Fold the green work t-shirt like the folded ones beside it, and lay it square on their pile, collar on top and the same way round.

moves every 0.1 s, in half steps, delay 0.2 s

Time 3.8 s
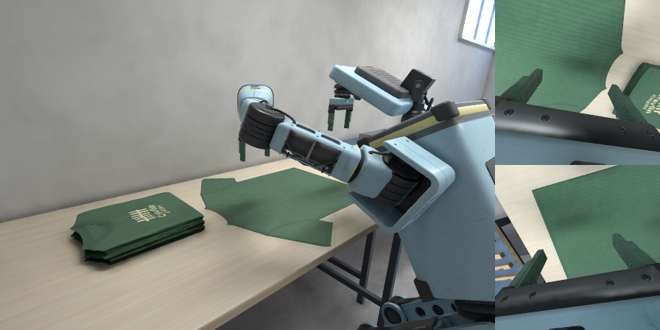C517 R604545549500600500423500436110e677510561 L513566502500600500423500436110e515524427

hold
B495500500
B482500500
B468500500
B461500500
B466500500
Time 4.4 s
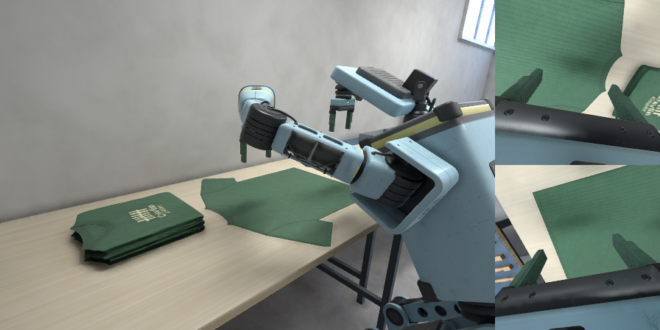C517 R606546547501600499423500436110e679510559 L516567500501600499423500436110e517524425

B482500500
hold
hold
hold
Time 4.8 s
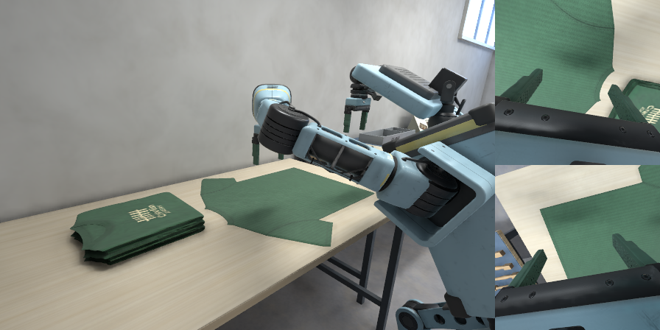C517 R615545535500600500423500436110e688510548 L525565488500600500423500436110e525524414

hold
hold
hold
hold
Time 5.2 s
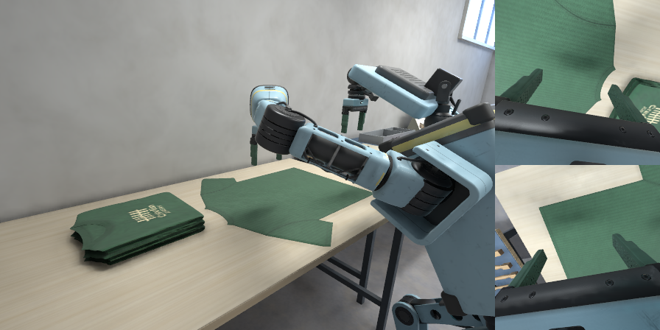C517 R614545537500600500423500436110e687510549 L524566490500600500423500436110e525524415

hold
hold
R508508503500506500497 L509504493500504500497
R515518507500512500494 L517510486500508500494
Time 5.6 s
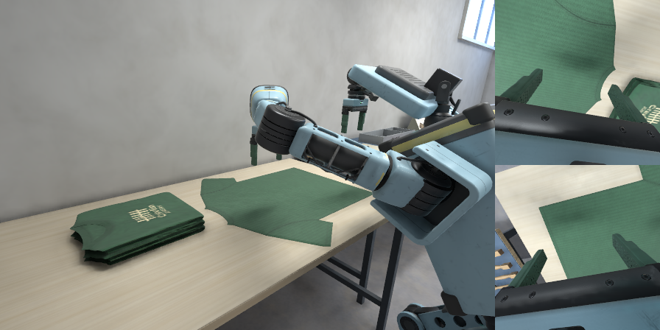C517 R614545537500600500423500436110e688510549 L523566490500600500423500436110e525524415

R519524510500516500500 L520512482500512500500
R519526510500518500495 L522512482500512500496
R519528512500520500500 L524514480500514500500
R521530512500522500495 L526514480500514500496
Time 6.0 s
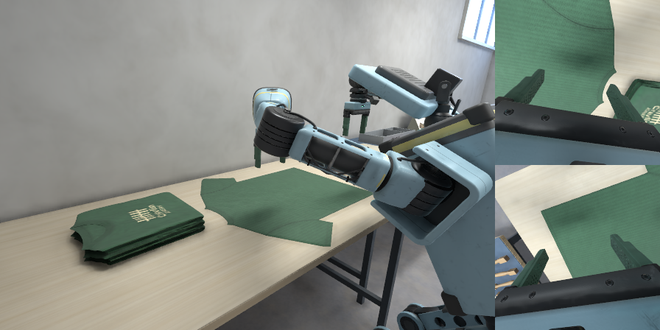C517 R617549538500600500417500444099e691512550 L527568487500600500419500441100e524525412

R525532512500524500500 L528516477500516500500
R525534512500524500495 L530518475500518498495
R525538514500526500500 L530520473500518498500
R525538514500528500494e533512505 L530522473500518500495e496504478
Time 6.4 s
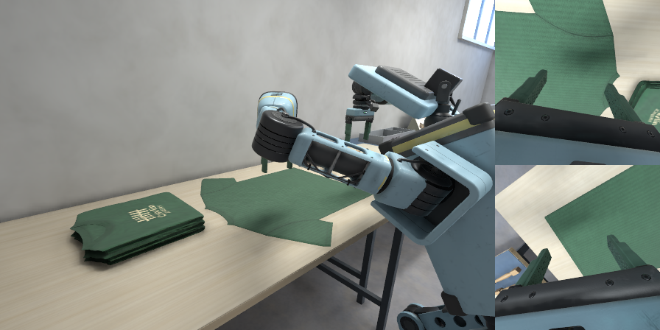C517 R622556541500600500409500459089e696515552 L533572482500600500413500451091e523527408

R527540514500528500500e532510503 L532524473500520500500e496506480
R527540514500528500494 L534524473500520500494e496508482
R525542514500530500500 L534526473500520500500e496510482
R523542512500532500494 L532526473498522498494e496508482
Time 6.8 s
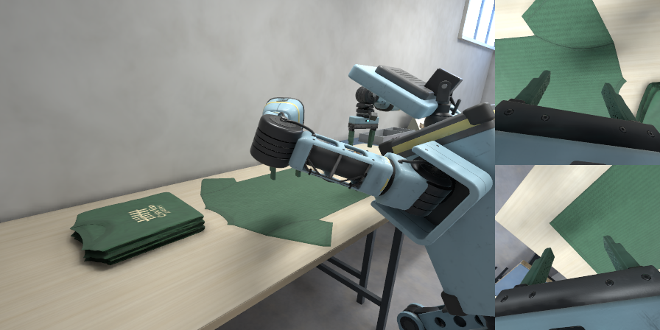C517 R628565544500600500402500479077e703518553 L540576476500600500407500464081e522528403

R523544512500532500500 L532528471498522498500e497510484
R523544512500532500493 L530528473500522500495
R523544512500532500500 L530530473500522500500
R521544510500532500494 L530528473500522500494
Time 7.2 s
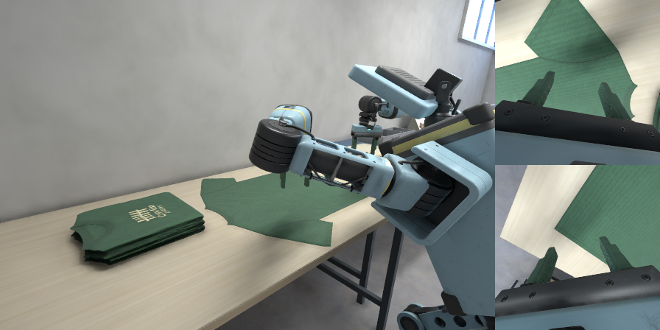C517 R633574547500600500400500503065e709522554 L547582470500600500402500480069e521530399

R521544508500534500500 L530530473500522500500
R519544508500532500495 L528530475500522500496
R517542509500530500500 L526530476500520498500
R513542507500530500500e512510501 L524530478500518498497
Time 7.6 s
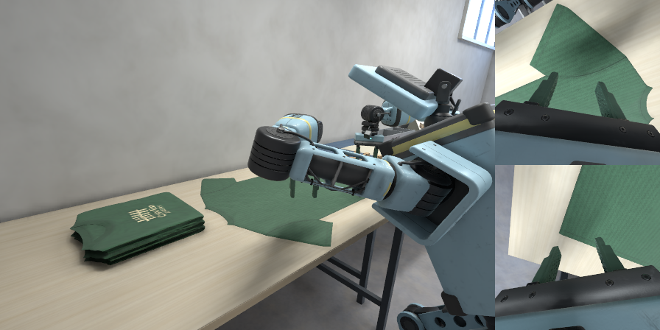C517 R638584549500600500404500528053e714527555 L554589465500600500400500497059e520534396

R512542505500528500500 L524532478500518500500
R512540505502526500495 L522530478500516500497
R512538505500524500500 L520530480500514500500
R510536505500522500500 L518528482500512500497
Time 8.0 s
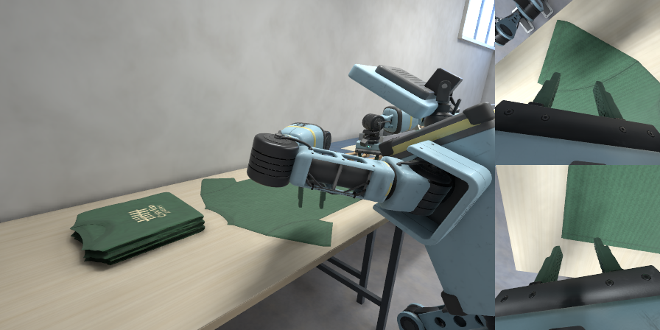C517 R641593550500600500412500548048e717530556 L559596460500600500401500511053e520537395

R508534503500522500500 L516528482500512500500
R506532503500522500495 L515528483500512500500
R506530503500520500500 L515526485500512500500
R506530501500518500500 L515526487500510498496
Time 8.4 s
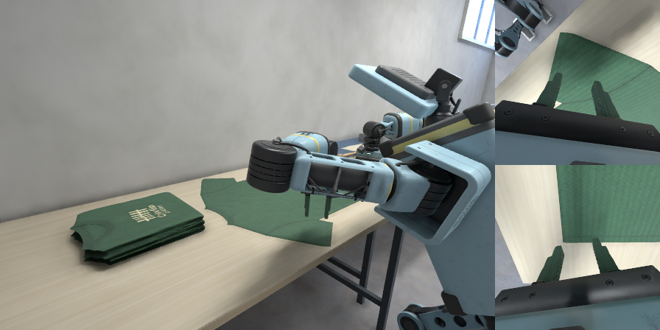C517 R643601551500600500422500563043e719534556 L563602456500600500402500520050e519540394

R506526501500516502500 L511524489500510500500e500506502
R504524502500514500497e502504500 L509522489500510500500e498500502
R504522502500514500500e498500500 L509518491500508500500e500504502
R502516502500512500500 L507516493500506500500
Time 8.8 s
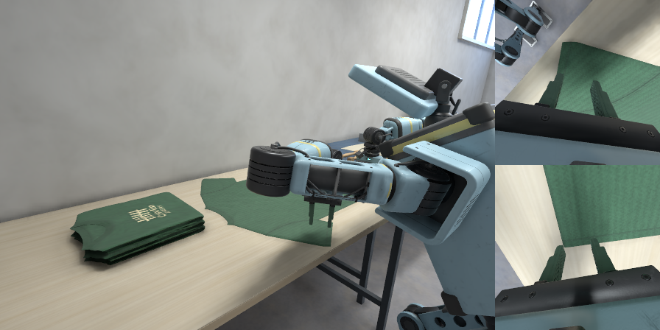C517 R644606552500600500430500572043e720536557 L565607453500600500404500527046e519542393

R502510500 L506510495
R500504500500502500500
hold
hold
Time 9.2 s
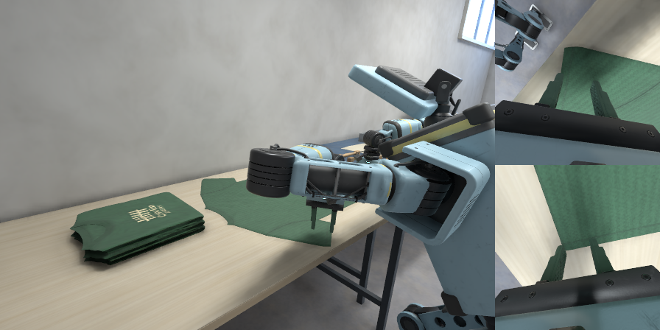C517 R645610552500600500436500577040e720537557 L567610452500600500405500532046e519543394

hold
hold
L498500500
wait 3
R502510500 L502510502
R506522501 L504522502
R508526501 L506526501
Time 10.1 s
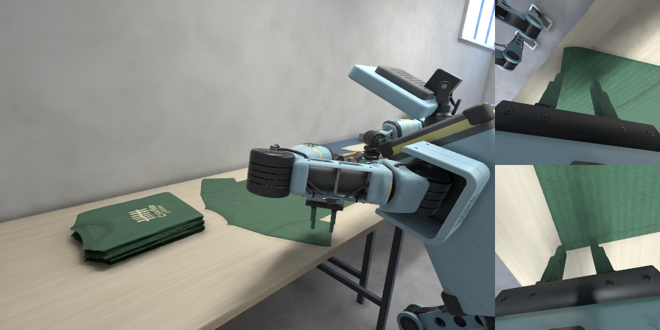C517 R644610552500600500437500577040e719537557 L567610452500600500405500532046e519543393

R506524501502500500500 L506524501500502500500
R504516500 L504514500
hold
L500500500
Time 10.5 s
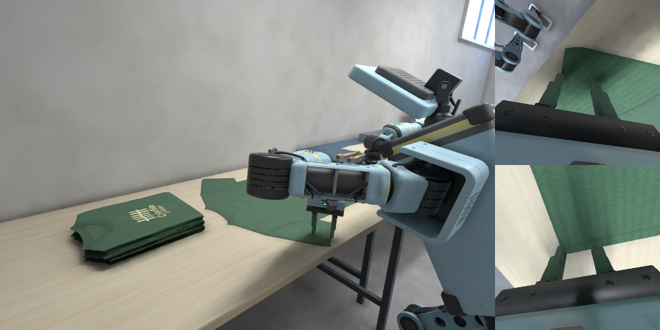C517 R646616552500600500437500577040e720539557 L568616452500600500405500533046e518546396

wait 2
R500502500 L500502500
R500504500 L500504500
R500506500 L500506500
R500506500 L500506500
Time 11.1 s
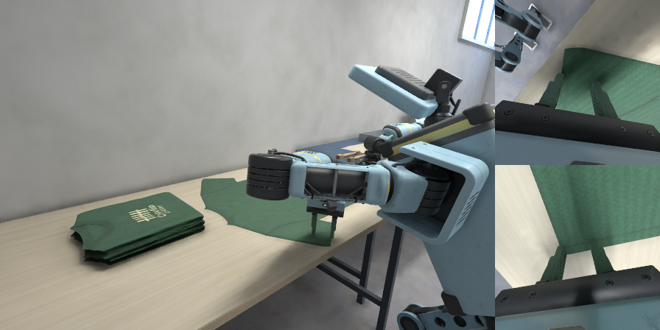C517 R646616552500600501437500577040e720539557 L568616452500600500405500533046e518546396

R500506500 L500504500
R500506500 L500504500
R500506500 L500504500
R500506500 L500506500
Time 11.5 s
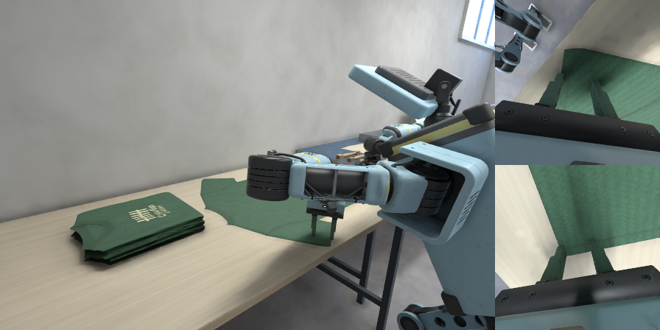C517 R646617552500600501437500577040e720540557 L568617452500600500405500533046e518547396

R500508500 L500506500
hold
R500506500
hold
hold
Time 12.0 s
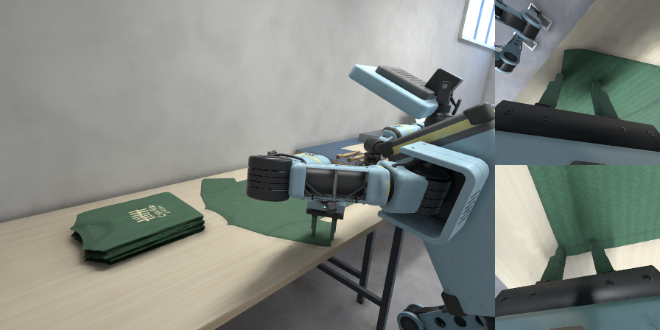C517 R646618552500600501437499577040e720540557 L568618452500600500405500533046e518547396

hold
R498506502498500500492 L498506500498500500490
L496504500498500500490
R496506504500500500490 L494504503500500500497
R496506504 L494506503
R497506506 L494504503500500500492
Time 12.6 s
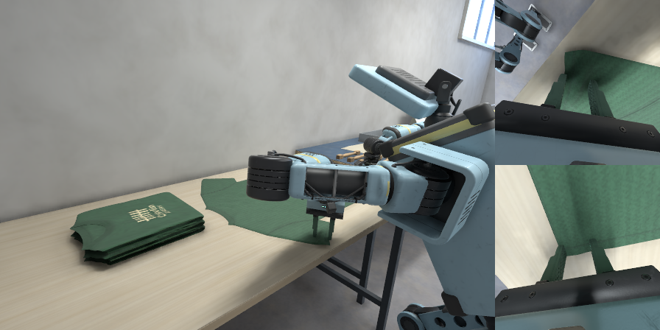C517 R646618552500600500437500577040e720540557 L568618452500600500405500533036e518547396

R496506504498500500492 L492504503
R496506504500500500490 L492506503500500500495
R498506504 L492506503
R498506504500500500492 L492504501500498500494
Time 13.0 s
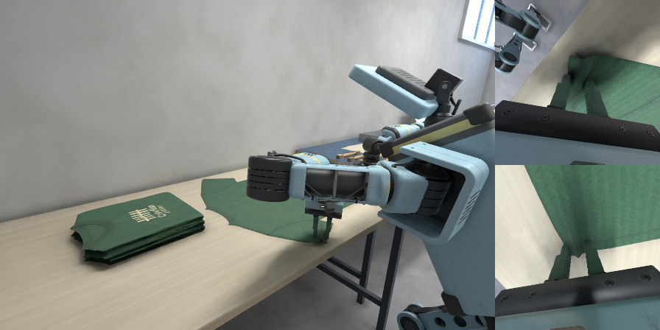C517 R645618553500600500437499577023e719540558 L567618453500600500406500533026e518547396

R497506506 L492504503
R496506504498500500497 L494506503500500500494
R496506504 L494506503
R496506504500500500497 L492504501498500500497
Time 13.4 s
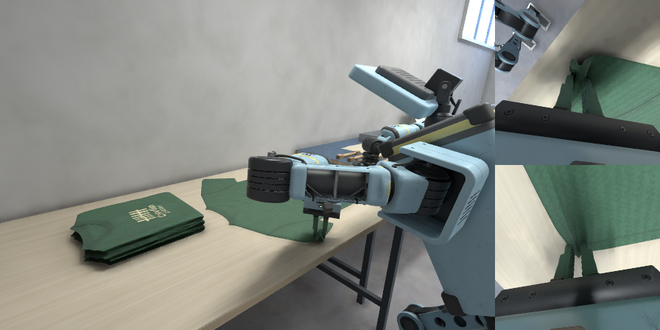C517 R644618554500600501437499577012e718540558 L565618453500600500405500532016e518548395

R497506506 L492506503
R497506506 L492506503500500500500
R496506504 L492504503
R496506504
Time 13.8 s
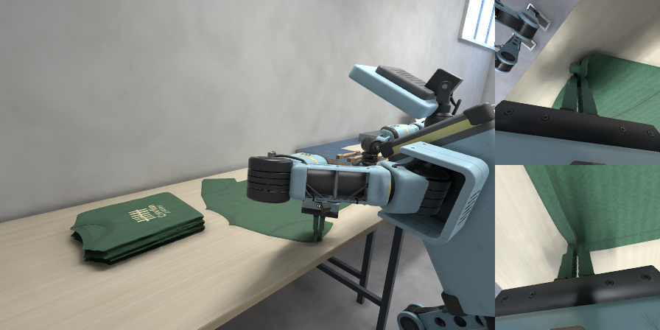C517 R644618555500600501437499577005e718540558 L564618454500600500405500532005e518548395

L496506502
hold
hold
hold
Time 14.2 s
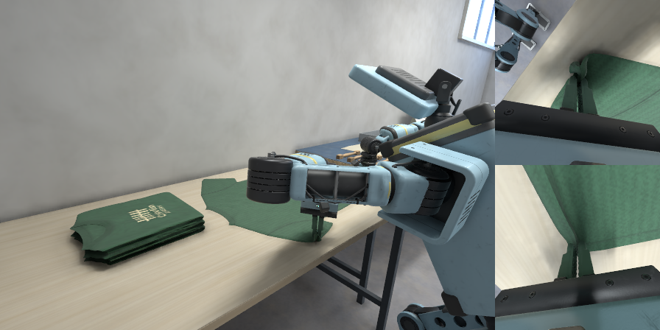C517 R643618555500600501437499577005e717540558 L564618454500600500405500533005e518548394

hold
R500504502 L498498500
R500502502 L498490500
R500498502 L498482502
R500496500 L498478504
R498494500 L496476504
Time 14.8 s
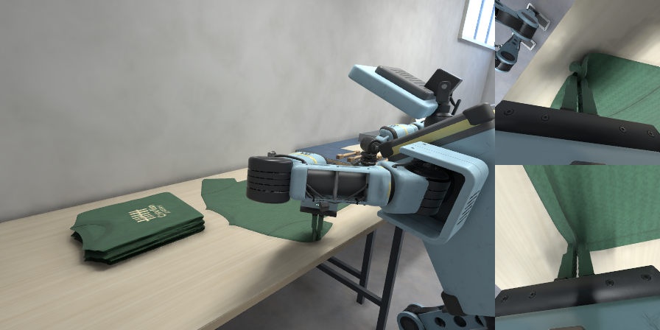C517 R643618555500600501437499577005e717540558 L563616454500600500405500532005e518547394

R498492502 L496474504
R498490502 L495470507
R498490502 L493470509500502500500
R496488504 L491468511500506500500
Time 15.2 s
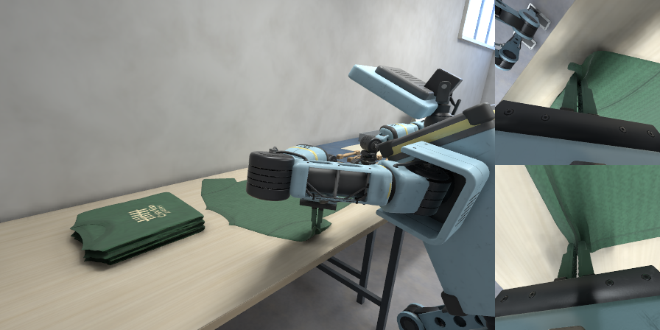C517 R643616556500600501437499577005e718540558 L563611455500600500405500532005e519545393

R497488506 L489468513500510500500
R495490507496500496500 L487466517500512498500
R494490505493500495500 L486466519498512498500e503478510
R495488507493500495500 L482466524498512500500
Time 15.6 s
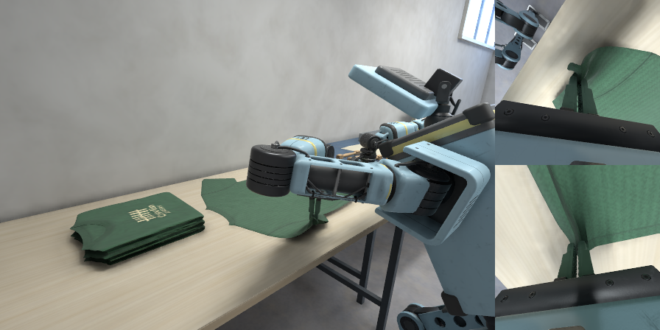C517 R642614557500600500437500577005e717539558 L561603457501600500407501537005e519542393

R495488509493500495500 L478466526500512500500
R493488511493500493500 L476466528500514498500
R491488511491500493500 L473468533500514498500
R491490513491500495500 L471470537500514500500
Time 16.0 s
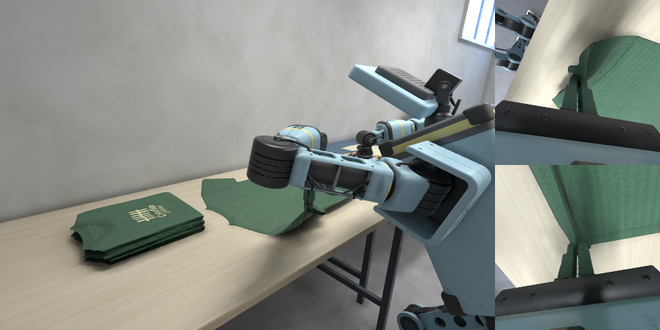C517 R641611558504600495437507577005e714538558 L556596463501600499411502546005e519538395

R489490513491500495500 L470470541500514500500
R489490513491500493500 L466474543500516498500
R487490513491500493500 L462476546500516498500e505486530
R487492515491500493500 L462482546500516500500
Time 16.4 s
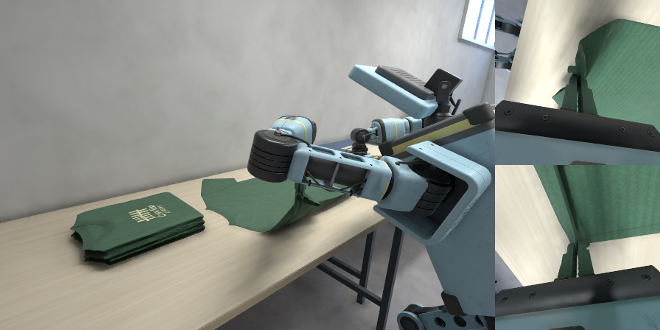C517 R639609561509599489437515577005e710538559 L550589471502600498417503556005e520536400

R487492517491500493500 L460484550500516500500
R487494517491500493500 L458488552500516498500
R487496517491500493500 L458492552500516500500
R487496517491500493500 L458498550500516500495
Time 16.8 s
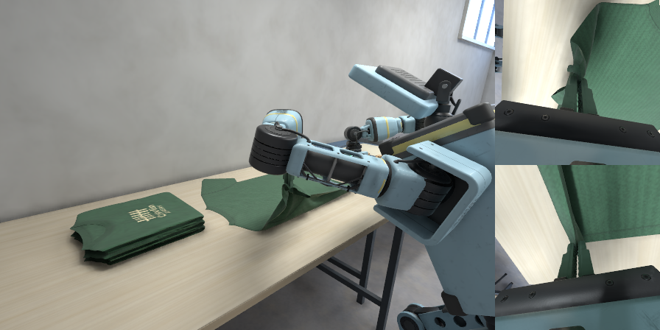C517 R636607564514597482438523575005e703538559 L541585481504600497425505565005e521534407

R487498517491500493500 L458502552500516500500e510500545
R485500515491500493500 L458506552500516500500e512500549
R485500515491500493500e460502498 L460510550500514500500e512506547
R487502517493500493500 L462514548500514498500e514508547
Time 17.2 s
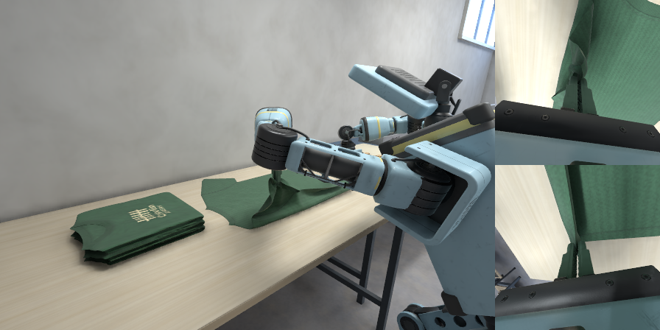C517 R633606568520595475440532573005e696539560 L532585492504600496433506574003e522535417

R489502515493500493500 L462518546500516498500
R489506513491500493500 L466522543500516500500
R489504513491500493500 L468522541500516500500
R491506513491500493500 L469528537500516500500
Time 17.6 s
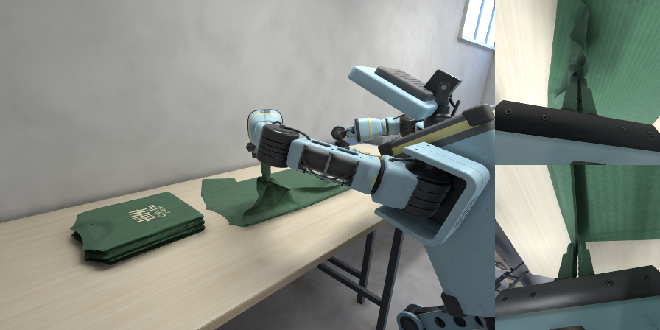C517 R630607572525592470442539571005e687540559 L523588503506600495442507581003e526537428

R491508511493500493500 L473530533500514500500
R491508509493500495500 L477530530500514500500
R493508509493500495500 L478530528500514500500
R495508509493500495500 L480532524500512500500
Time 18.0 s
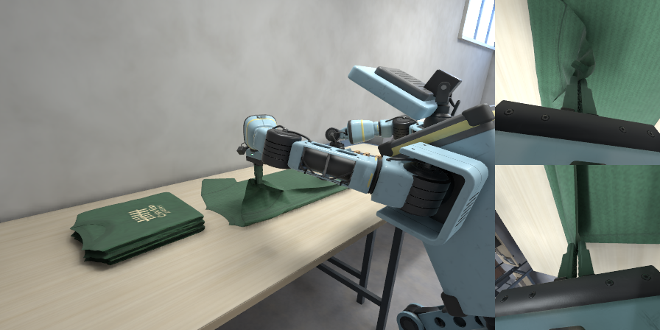C517 R628608574530588464444547569005e679544558 L517594510506600494452508587003e529541438

R495510507493500495500 L484534522500512500500
R496510504493500495500 L485534517502512500500
R496510504493500495500 L487532515500512500500
R496510504493500495500 L489530511500510500500
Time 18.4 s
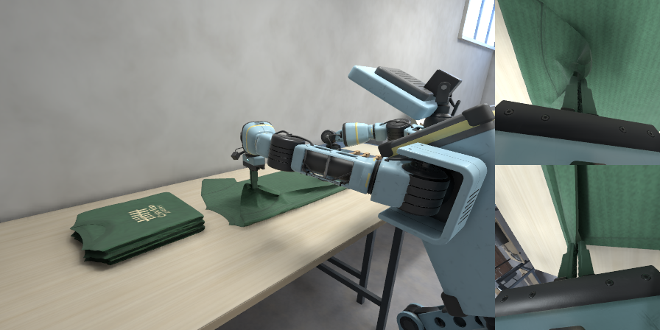C517 R627610576533586460446552566005e672547556 L513600515506600493459509591003e534546446

R498508502493500495500 L493530511500510498500
R498508502496500496500 L495528507500510498500
R498508500496500496500 L497526506500510500500
R500508500496500496500 L496524504500508500500
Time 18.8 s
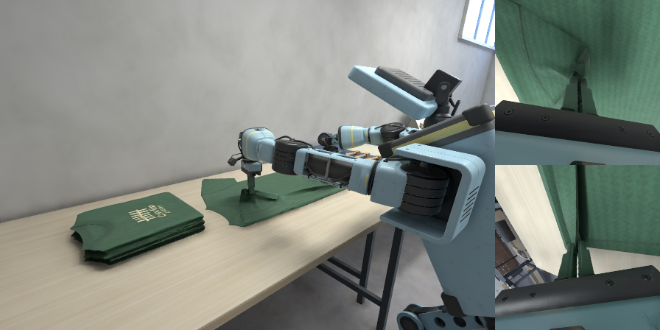C517 R626612576536582456448557564005e666552554 L511607518506600493467509594003e538550451

R500508500496500496500 L498522502500508500500
R500506502496500496500 L498520500500506500500e507502507
R500504500 L498518500500506500500e507502509
L498510502
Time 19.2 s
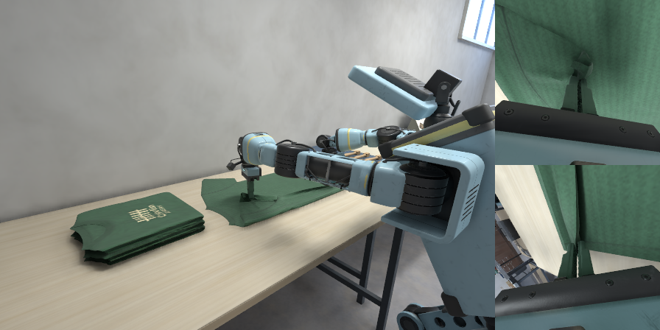C517 R626614577538579453450561562005e662555552 L510613518506599492474509596003e540553453

L502506500
hold
hold
hold
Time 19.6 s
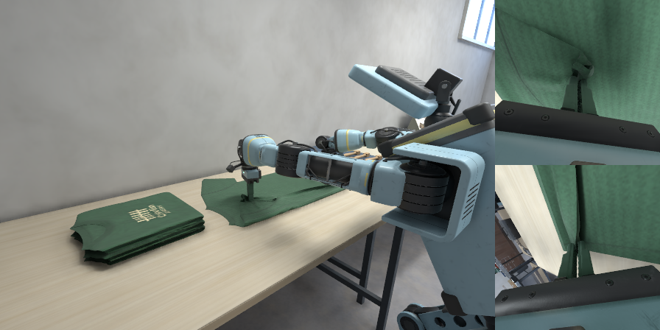C517 R626614577539579452450562561005e659556551 L510615519506599492475509596003e541554454

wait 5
R500500500500500500507 L500500500500500500511
hold
hold
hold
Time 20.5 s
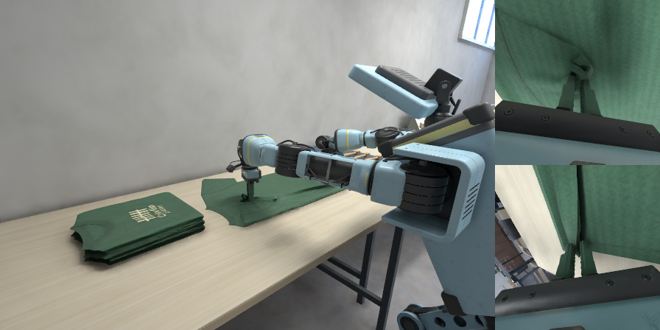C517 R626614577539579452450562561011e659556551 L510615519506599492475509596011e540554454

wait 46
R500500500500500500510 L500500500500500500512
R498500502502500502500 L498500504
R496500504506498503508 L497500506500500500516
R495500509509500507500 L497498510
R493500511511500509500 L497496510
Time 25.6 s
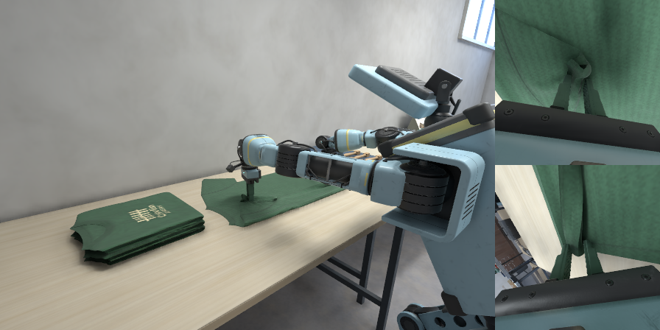C517 R626614577538579453450561561022e660556551 L510615519506599492475509596026e541554455

R489500515513500511500 L499494510
R482500520515500511500 L499490506502502502504
R480498524515500513500 L498486504504502504500
R478494524518500516503 L496482504504502504503
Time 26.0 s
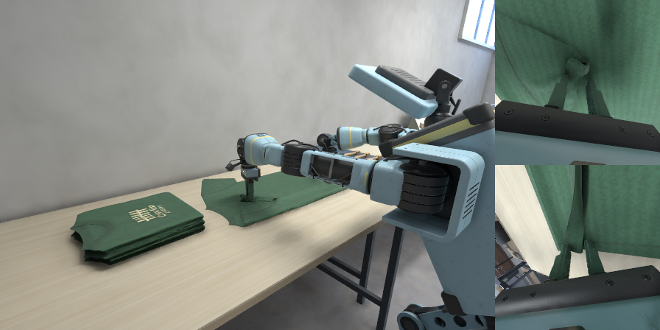C517 R624614579533585459446553566024e664552553 L509614521506599492475509596030e546555460

R478490526520500516500 L499480506504502502500
R478486528522500516505 L502478504504504502503
R478482528522500516500 L500476502504504504500
R478474526520500518504 L500472502504506504503
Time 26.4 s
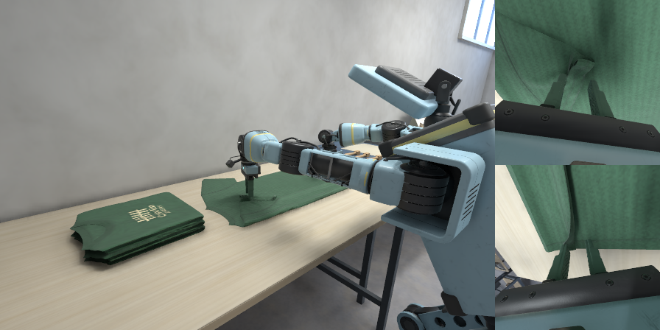C517 R619613584524593471441537572027e667549554 L509611522504600495477506597037e544552457

R480470524520500516500 L500470502504506502500
R482464522517500515504 L500470502502506502503
R484462520515500513500 L500472500502504502500
R485466517513500511500 L502474500502504502500
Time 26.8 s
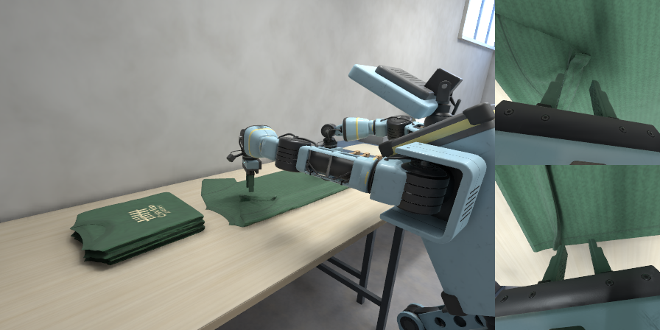C517 R615608590512598486438518576036e672543556 L509605523502600498481502598043e540548454

R493480511509500507500e510478499 L500484500
Re504488500
R500500500
hold
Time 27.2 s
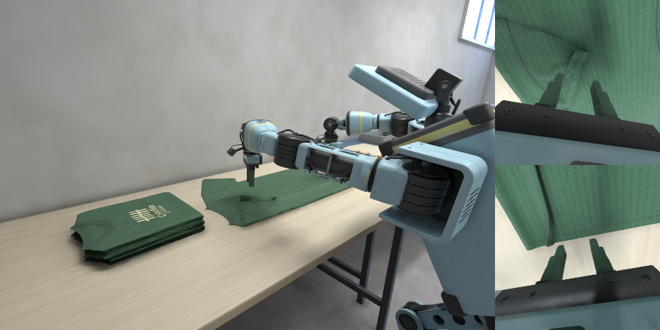C517 R612601594504600495437506577040e675538556 L509599523500600499484501599046e539546452

B501500500
B507498500
B518495500
B532491500
